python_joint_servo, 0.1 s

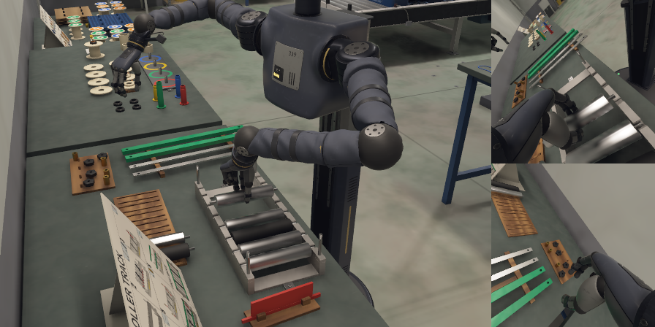R joints 76 104 -77 116 94 -50 -3, 418 -460 232, 0 0 -100, 97 26 0, 42, tips 15 18 125, 24 75 126, 6 75 126, -9 40 66, -21 39 60. L joints 73 54 -95 121 94 -55 -44, 360 123 97, 2 9 -100, 25 96 9, 32, tips 15 -23 124, 23 -70 126, 6 -70 125, -10 -42 56, -22 -41 51. Torso joints 771. Base. Camera 1006 1072 830, -49 -72 -49, -82 57 -2
right.servo_j([1.320, 1.810, -1.350, 2.026, 1.646, -0.876, -0.053])
right.gripper.move(0.042)
right.move_thumb(0.015, 0.018, 0.125)
right.move_index(0.024, 0.075, 0.126)
right.move_middle(0.006, 0.075, 0.126)
right.move_ring(-0.009, 0.040, 0.066)
right.move_little(-0.021, 0.039, 0.060)
left.servo_j([1.282, 0.942, -1.650, 2.115, 1.643, -0.962, -0.774])
left.gripper.move(0.032)
left.move_thumb(0.015, -0.023, 0.124)
left.move_index(0.023, -0.070, 0.126)
left.move_middle(0.006, -0.070, 0.125)
left.move_ring(-0.010, -0.042, 0.056)
left.move_little(-0.022, -0.041, 0.051)
torso.move(0.771)
base.move(0.000, 0.000, 0.000)

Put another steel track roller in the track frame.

right.servo_j([1.320, 1.811, -1.350, 2.027, 1.646, -0.875, -0.053])
right.move_ring(-0.010, 0.040, 0.065)
left.servo_j([1.267, 0.950, -1.658, 2.124, 1.625, -0.950, -0.774])
left.gripper.move(0.017)
left.move_thumb(0.016, -0.033, 0.122)
left.move_index(0.023, -0.064, 0.125)
left.move_middle(0.006, -0.065, 0.123)
left.move_little(-0.021, -0.041, 0.052)
